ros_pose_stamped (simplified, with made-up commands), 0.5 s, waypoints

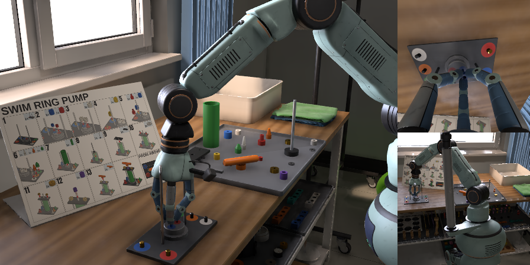R 463 309 63, 3 10 -99, 69 71 9, 8, tips 0 -10 146, 11 6 146, -12 6 146. Base. Camera 119 1156 565, 30 -90 -32, -95 -31 0
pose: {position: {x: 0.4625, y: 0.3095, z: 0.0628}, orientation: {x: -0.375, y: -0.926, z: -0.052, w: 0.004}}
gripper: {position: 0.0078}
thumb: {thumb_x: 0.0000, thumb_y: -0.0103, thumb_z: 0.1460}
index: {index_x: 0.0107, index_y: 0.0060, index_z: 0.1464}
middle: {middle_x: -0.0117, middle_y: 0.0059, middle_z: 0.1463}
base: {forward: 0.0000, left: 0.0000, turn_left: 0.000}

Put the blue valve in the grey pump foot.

pose: {position: {x: 0.4606, y: 0.3075, z: 0.0557}, orientation: {x: -0.375, y: -0.926, z: -0.052, w: 0.003}}
gripper: {position: 0.0000}
thumb: {thumb_x: 0.0000, thumb_y: -0.0049, thumb_z: 0.1435}
index: {index_x: -0.0006, index_y: 0.0014, index_z: 0.1404}
middle: {middle_x: 0.0014, middle_y: 0.0010, middle_z: 0.1394}
base: {forward: 0.0000, left: -0.0001, turn_left: 0.000}
